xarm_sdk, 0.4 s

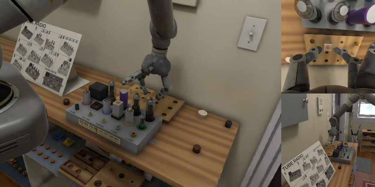R 651 132 104, -2 5 -100, -35 94 6, 37, tips 0 -31 176, 30 125 157, 0 29 178, -30 121 161. Base. Camera 53 -463 610, 57 63 -52, 77 -63 7
arm.set_servo_cartesian([651.1, 131.6, 103.7, 176.8, -0.2, -159.7])
arm.set_gripper_position(206)
arm.move_thumb(0.0, -31.2, 175.7)
arm.move_index(30.3, 124.6, 157.2)
arm.move_middle(0.0, 28.9, 178.2)
arm.move_ring(-30.3, 120.7, 160.5)
base.move(0.0, 0.0, 0.0)

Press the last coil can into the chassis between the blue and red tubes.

arm.set_servo_cartesian([651.0, 132.0, 84.0, 176.8, -0.1, -159.7])
arm.set_gripper_position(221)
arm.move_thumb(0.0, -33.0, 175.6)
arm.move_index(30.3, 123.7, 157.5)
arm.move_middle(0.0, 30.1, 178.1)
arm.move_ring(-30.3, 124.5, 157.1)
